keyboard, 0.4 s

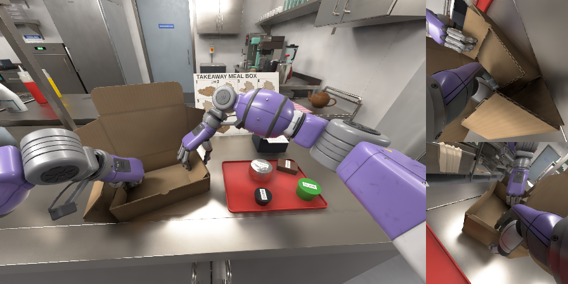R -51 326 349, 0 100 0, -91 0 -40, 39, tips 16 23 123, 21 77 125, 4 77 125, -13 75 121. L -259 344 280, -49 82 30, -79 -27 -54, 0, tips 15 -43 122, 20 -56 125, 3 -53 124, -12 -50 120. Base. Head -14 34. Camera 1273, 0 56 83, 100 0 0

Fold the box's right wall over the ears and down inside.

R> a1 r21 z17 thumb 0 -7 1 index 0 4 1 middle 0 6 1 ring 0 5 0 L> thumb -1 0 0 index 0 1 -1
